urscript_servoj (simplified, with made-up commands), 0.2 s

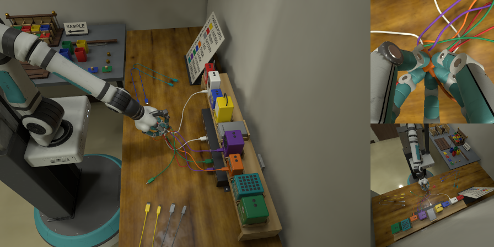R joints 13 -9 140 34 21 120, 505 -47 100, 54 8 -83, -78 -30 -54, 7, tips 0 -19 144, 13 -5 149, 6 5 146, -6 6 146, -14 -5 148. Torso joints 470. Base. Camera 513 -667 906, 8 62 -78, 99 -12 1
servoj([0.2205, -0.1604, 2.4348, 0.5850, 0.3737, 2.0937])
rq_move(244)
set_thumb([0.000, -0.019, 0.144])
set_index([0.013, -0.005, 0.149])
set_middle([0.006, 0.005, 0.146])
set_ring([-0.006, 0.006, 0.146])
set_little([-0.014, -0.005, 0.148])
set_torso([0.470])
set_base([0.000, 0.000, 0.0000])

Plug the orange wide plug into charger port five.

servoj([0.2624, -0.1404, 2.4527, 0.6591, 0.2812, 2.1835])
rq_move(255)
set_thumb([0.000, -0.016, 0.143])
set_index([-0.004, 0.001, 0.139])
set_middle([-0.003, -0.003, 0.139])
set_ring([0.002, -0.003, 0.139])
set_little([0.002, 0.001, 0.139])
set_base([0.000, 0.000, -0.0001])
